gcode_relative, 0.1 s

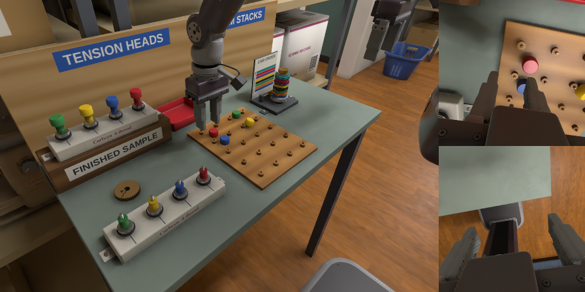R 332 -160 211, 0 0 -100, 0 -100 0, 94. L 535 262 75, -1 1 -100, -1 -100 -1, 37. Base. Camera 87 637 454, 58 -53 -62, -67 -74 1

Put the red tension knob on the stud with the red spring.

T2 G91 G1 X2.1 Y-4.7 Z-4.9
